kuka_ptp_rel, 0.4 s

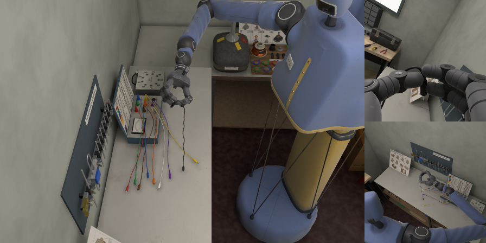R joints 51 58 -59 129 -12 0 138, 693 -7 1323, 38 92 -4, 84 -33 43, 0, tips 0 -14 159, 15 4 160, -15 12 161. Torso joints 865. Base. Camera 898 1048 2503, -14 -62 -77, -97 24 -2

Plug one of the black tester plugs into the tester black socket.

PTP_REL {A1 -9.93, A2 6.95, A3 -0.10, A4 -1.37, A5 10.57, A6 4.29, A7 1.94}
